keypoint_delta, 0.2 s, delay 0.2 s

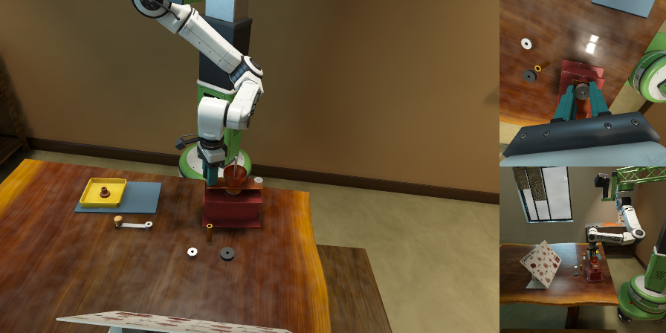R -53 647 763, 0 100 0, -45 0 89, 27. Base. Camera 800, 7 61 79, 99 -11 0

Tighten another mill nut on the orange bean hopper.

R499500500463501503541501496 B500500500
